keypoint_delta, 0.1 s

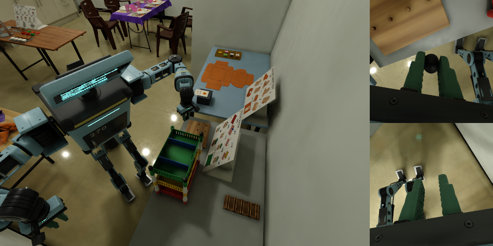R -457 713 146, 0 100 1, -70 1 -71, 22. L 7 841 779, 0 100 -1, -80 -1 -60, 19. Base. Camera 1070, 0 75 66, 100 0 0

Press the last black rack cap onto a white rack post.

R500500500 L481467463516500514485500491 B500500500
